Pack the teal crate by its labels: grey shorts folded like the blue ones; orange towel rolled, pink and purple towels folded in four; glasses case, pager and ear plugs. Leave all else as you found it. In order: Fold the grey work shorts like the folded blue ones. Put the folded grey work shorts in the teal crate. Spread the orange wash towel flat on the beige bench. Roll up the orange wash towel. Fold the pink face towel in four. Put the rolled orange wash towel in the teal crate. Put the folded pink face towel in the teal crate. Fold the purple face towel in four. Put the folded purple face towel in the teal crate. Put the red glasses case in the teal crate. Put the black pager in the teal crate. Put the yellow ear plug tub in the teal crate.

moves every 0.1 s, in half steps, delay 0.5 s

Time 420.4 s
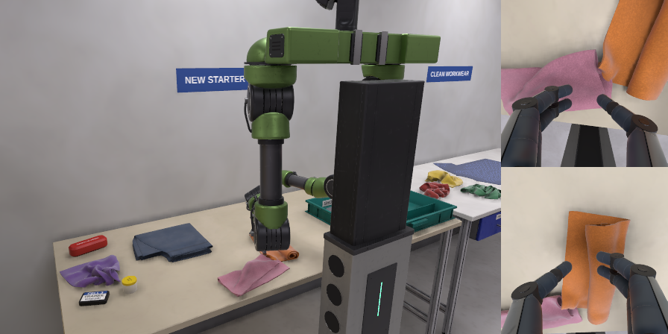C516 R511677639499600500586501551036t500473646i512526647m488526647e584611585 L515677583494600497586506550036t500527645i512474646m488474646e511614490

R512498510 B498504500
B499503500
hold
hold
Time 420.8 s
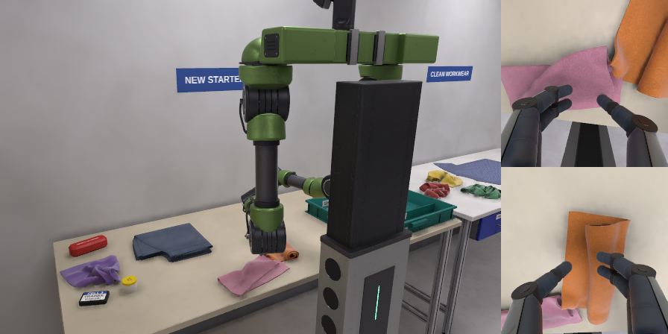C516 R511677640499600500586501551036t500473646i512526647m488526647e581610582 L511677579494600497586506550036t500527645i512474646m488474646e508614485

R502500500
hold
hold
hold
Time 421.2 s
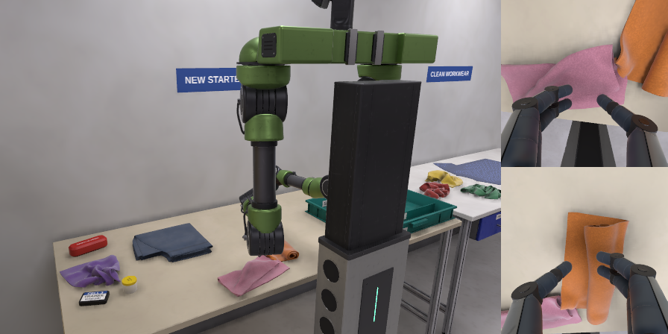C516 R511677640499600500586501551036t500473646i512526647m488526647e580610582 L510677577494600497586506550036t500527645i512474646m488474646e507614484

R526494507t500498500i500502500m500502500 L510504500500514500500
R550490514t500497500i500504500m500504500 L520508505500528502500
R567488520t500497500 L526512509500538502500
R575486524t500497500i500504500m500503500 L530512509500542502500i500499500m500499500
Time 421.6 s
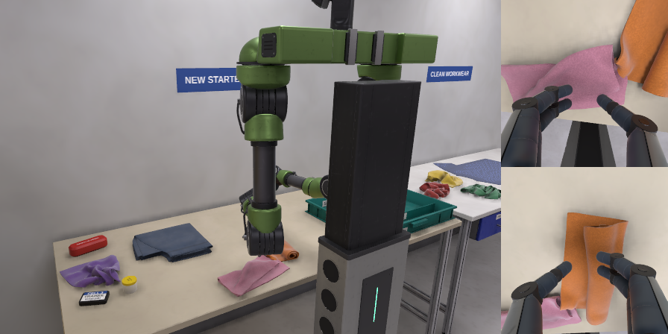C516 R512677641499600500586501551036t500473646i512526647m488526647e580610582 L510677577494600497586506550036t500527645i512474646m488474646e507614484

R577488525m500502500 L530512509500544502500
R577488525t500496500i500503500m500503500 L530514509500544500500
R577486525t500497500 L530514509500544500500
R577486523500500498500t500496500i500503500m500504500 L530514507498544500500
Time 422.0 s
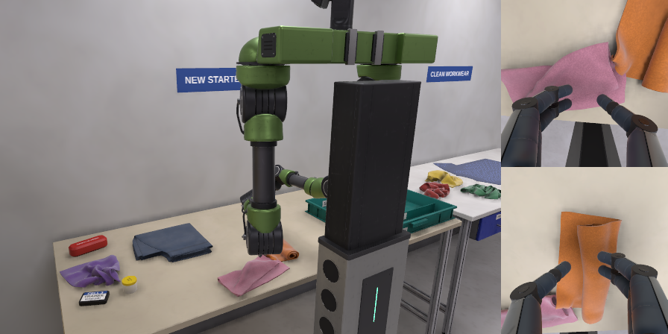C516 R516676642499600500586501551040t500471646i512528647m488528647e582610582 L512678578494600497590507543036t500527645i512474646m488474646e506614485

R577486523i500503500 L530512509500544502500
R577486523t500497500i500504500m500504500 L530514509500544502500t500501500
R577486525 L530514509500544502500
R577486525t500497500i500504500m500504500 L530514509500544502500
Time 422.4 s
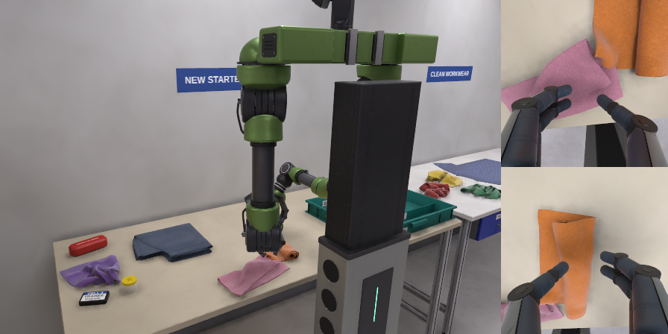C516 R530674647499600500586501551048t500467646i512532647m488532647e587612580 L517680580492600499598508517036t500527645i512474646m488473646e505615491

R577486525500498498500t500497500 L530512507500544502500
R573488522 L528512507500542500500
R554490516 L520508505498530500500
hold
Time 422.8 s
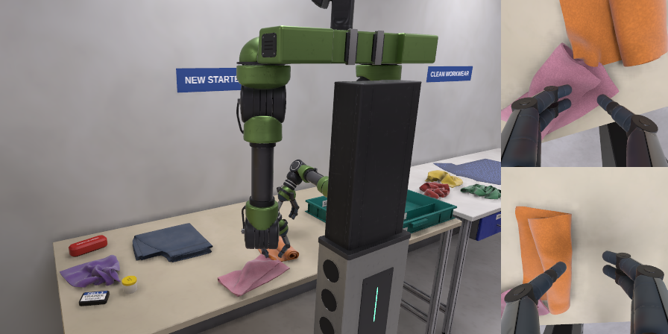C516 R541672650499600500586501551054t500464646i512535647m488535647e590612580 L521682581491600501599509495037t500527645i512474646m488473646e505615495

hold
L500500498500502500500
hold
hold
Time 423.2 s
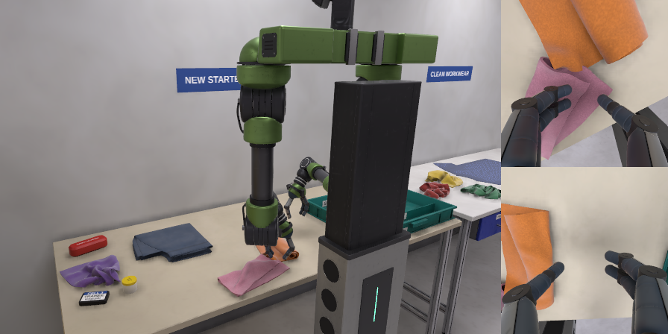C516 R553670654499600500586501551060t500461646i512538647m488538647e593612580 L526685583491600503595510471037t500528645i512474646m488473646e505616500

hold
hold
R498498496
L498498498
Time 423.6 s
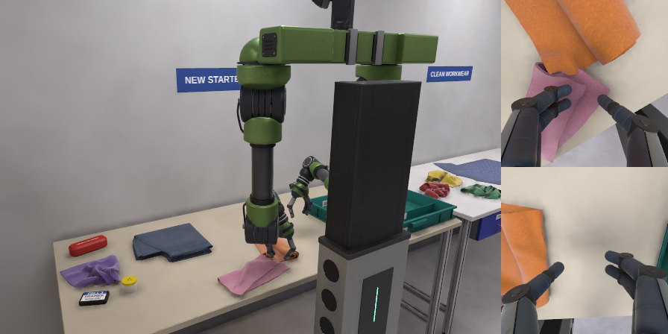C516 R555670655500600500586500551060t500461646i512538647m488538647e594612581 L526685583491600503594510467037t500528645i512474646m488473646e505616502

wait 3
L494508496500490500500
L490518494500482498500i500499500
L486526492500474498500
L484528491500472496500
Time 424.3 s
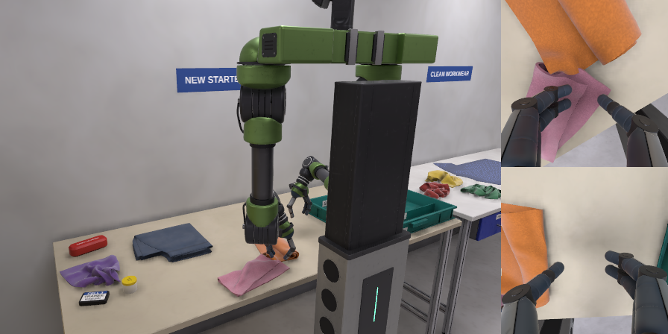C516 R555670655500600500586500551060t500461646i512538647m488538647e593612581 L526685583491600503594510467037t500528645i512474646m488473646e505616502

R500498498 L488526494500480498500
L494524496
L498522498
L498520498t500497500i500504500m500503500
L496516498t500497499i500502500m500502500
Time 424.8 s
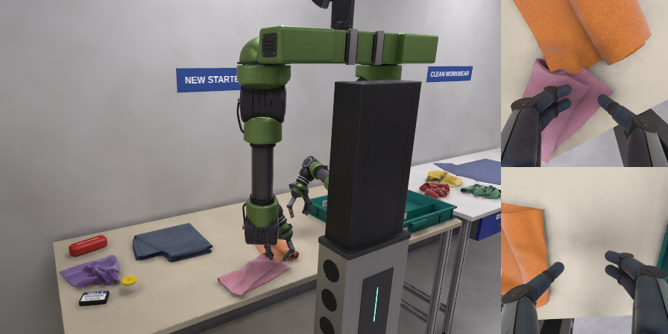C516 R555670655500600500586500551060t500461646i512538647m488538647e593612581 L525688583491600502597509476038t500528645i512473646m488473646e505616501

L494508500502500502500t500491498i500506499m500506499
L492502500t500495500i500504500m500504500
L490500500500500504500m500504501
L490500500500500504500t500498501i500503501m500503501
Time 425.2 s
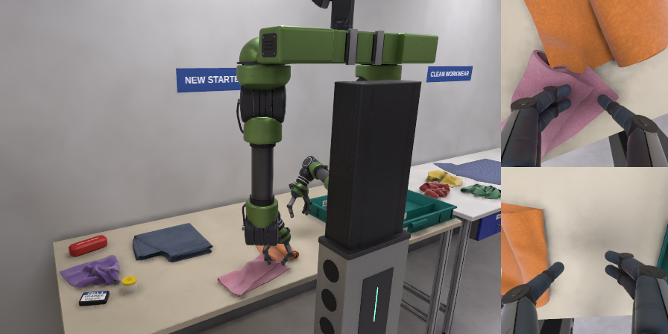C516 R555670655500600500586500551060t500461646i512538647m488538647e593612581 L523692582492600501598508483038t500528645i512473646m488473646e505616501

L490498500t500496501i500504501m500504501
L490498500t500496500i500504500m500505500
L490498500502500502500t500495500i500505500m500505500
L492500500t500495500i500505500m500506500
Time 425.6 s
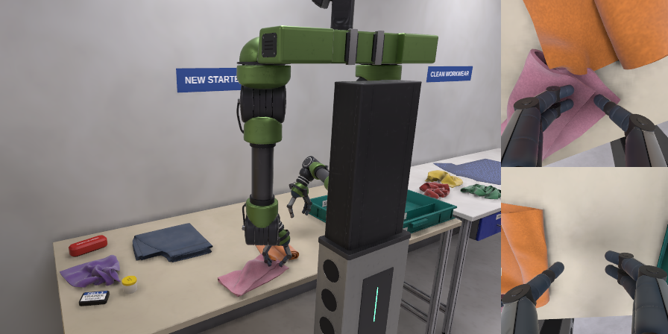C516 R555670655500600500586500551060t500461646i512538647m488538647e593612581 L523693582491600502598509483027t500521644i512477646m488478646e505616501

L492500498i500505500
Lt500498499i500502499m500502499
Lt500489496i500508497m500508497
Lt500483492i500513495m500513495
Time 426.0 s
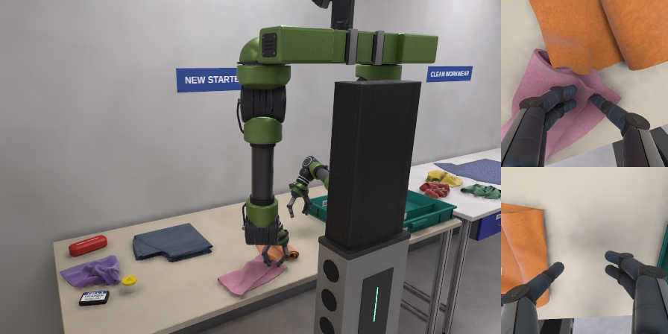C516 R555670655500600500586500551060t500461646i512538647m488538647e593612581 L521693583490599501598510483019t500518646i512481647m488482647e505616501

Lt500482491i500514494m500514494
Lt500484492i500514495m500513495
Lt500484492
Lm500512495
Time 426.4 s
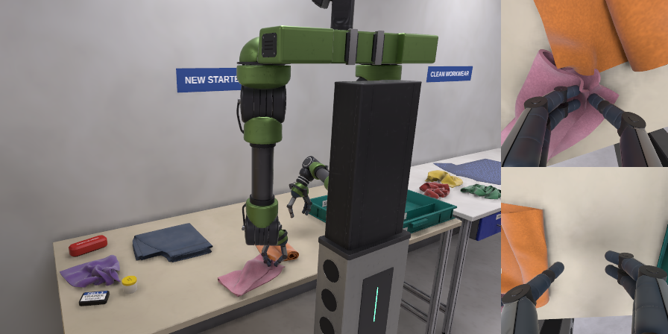C516 R555670655500600500586500551060t500461646i512538647m488538647e593612581 L520693583489599502598511483010t500514646i512486647m488488647e505616501

Li500514494m500513494
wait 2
L508500498
L514500496
L520498495
L522498493
L522500493
L522500493
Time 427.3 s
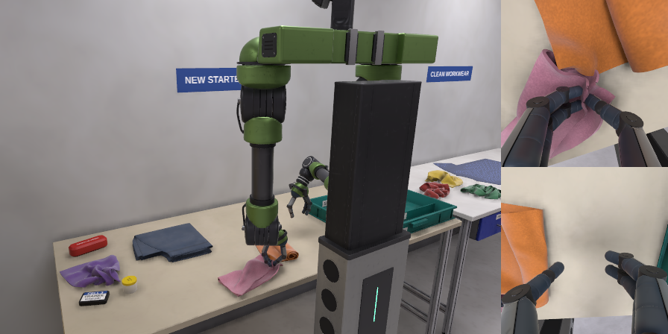C516 R555670655500600500586500551060t500461646i512538647m488538647e593612581 L520693583489599502598511483001t500508643i512489646m488492645e505616500

L520496493
L518492493
L518490493
L518490491
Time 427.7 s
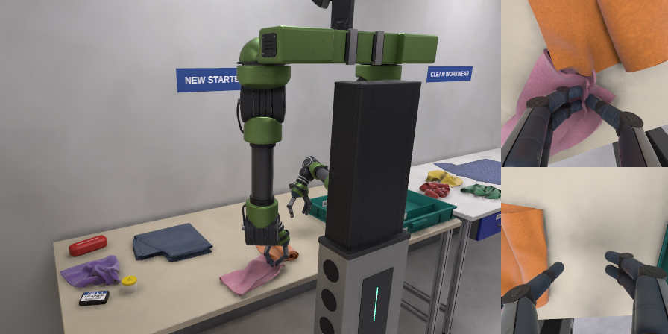C516 R555670655500600500586500551060t500461646i512538647m488538647e593612581 L522693582489599502598511483001t500508643i512489646m488492645e505616500

L518492489
L520494487
L522496487
L523496485
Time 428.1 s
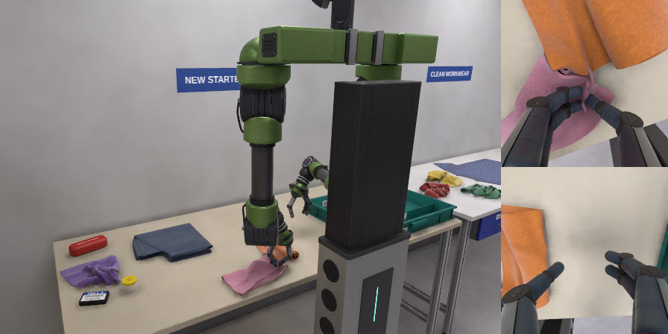C516 R555670655500600500586500551060t500461646i512538647m488538647e593612581 L526692581489599502598511483001t500508643i512489646m488493645e505616499

L523496485
L522496487
L516498491
hold
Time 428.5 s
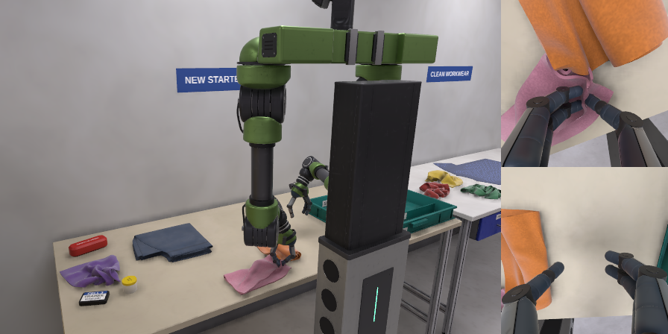C516 R555670655500600500586500551060t500461646i512538647m488538647e593612581 L529691580489599502598511483000t500508643i512489646m488493645e505616498

hold
hold
hold
L494500504
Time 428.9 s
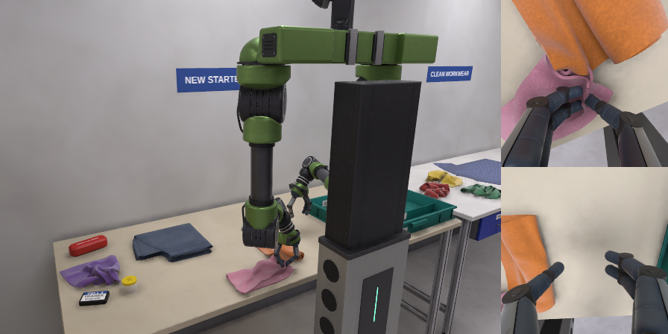C516 R555670655500600500586500551060t500461646i512538647m488538647e593612581 L532691578489599502598512483000t500508643i512489646m488493645e504616497

L486502508
L480502513
L475502515
L475502515
L478504513
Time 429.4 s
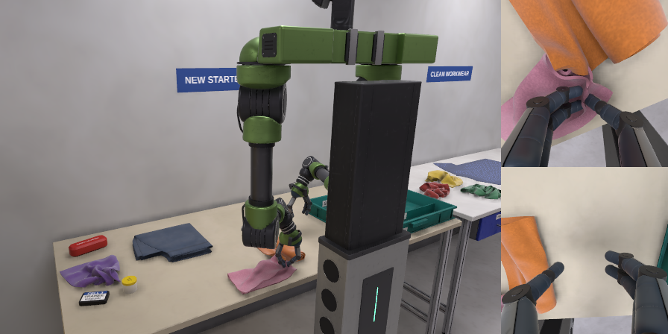C516 R555670655500600500586500551060t500461646i512538647m488538647e593612581 L533691578489599502598511483000t500508643i512489646m488493645e504616497

L484508507
L492510504500500502500
L502510500502500510500t500489495i500510496m500507497
L512508498503500516500t500500499i500501499m500498500
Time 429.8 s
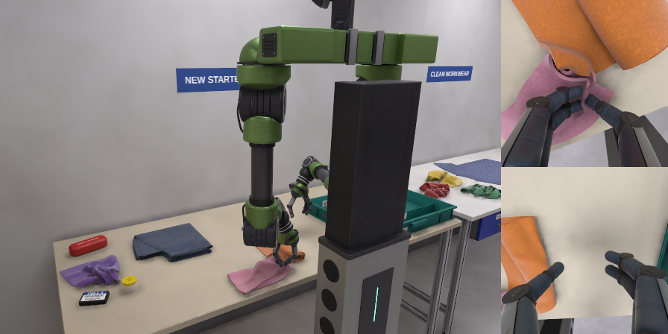C516 R555670655500600500586500551060t500461646i512538647m488538647e593612581 L529691580489599502598511483000t500508643i512489646m488493645e505616499

L516504497502500510500t500512502i500491501m500488501
L516502497500500500500t500509502i500495501m500492501
L514500496498500492500t500517502i500486501m500484501
L512498494498500488500t500508501i500495500m500493501
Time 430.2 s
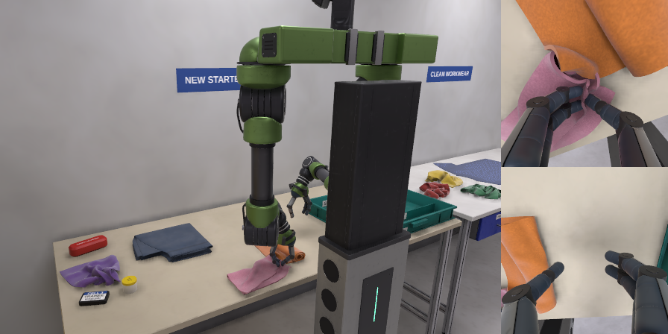C516 R555670655500600500586500551060t500461646i512538647m488538647e593612581 L528693582488599502598513483001t500508643i512489646m488493645e505616500

L512498494498500490500t500515500i500487500m500487500
L512498494498500492500t500509500i500495500m500496500
L510486496498500492500t500515500i500490500m500491500
L508472496500500492500t500510500i500496500m500495500
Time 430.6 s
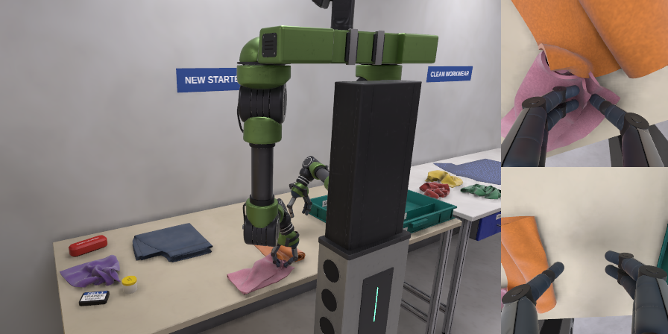C516 R555670655500600500586500551060t500461646i512538647m488538647e593612581 L530693581484599503597516483016t500517645i512484646m488484646e505616500

L504462496500500492500t500508500i500494500m500494500
L500456494500500494500t500501500i500496500m500495500
L496454494498500494500t500497500
L492456490498498494500m500498500
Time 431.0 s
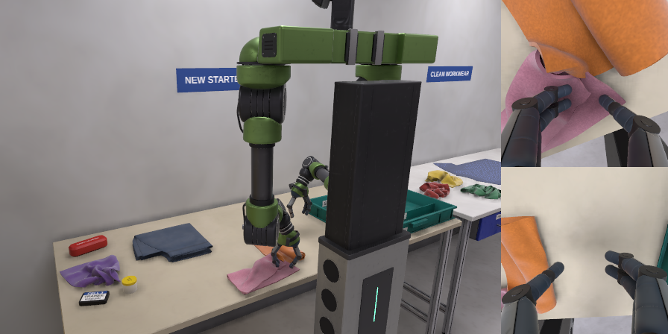C516 R555670655500600500586500551060t500461646i512538647m488538647e593612581 L532693581489599502598511483040t500531645i512473647m488473646e505616500

L481460479498484494500
L467464469500470496500i500499500m500499500
L455464461500460496500
L449466454500456496500t500501500i500498500m500499500
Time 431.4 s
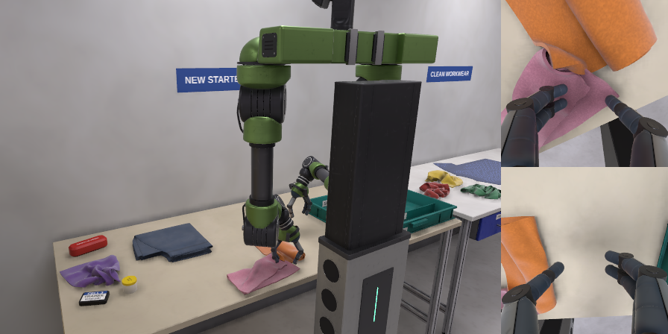C516 R555670655500600500586500551060t500461646i512538647m488538647e593612581 L532686580494600501598506483055t500538645i512466647m488466646e505616498

L447466454500454496500
L447468454500452498500m500499500
L447468454500452498500
L451470456500454498500
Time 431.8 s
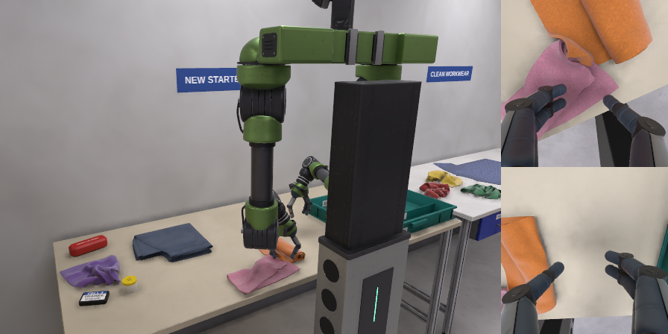C516 R555670655500600500586500551060t500461646i512538647m488538647e593612581 L528680577497600500600503495054t500536645i512466647m488465646e504615492

L465478467500468498500
hold
hold
hold
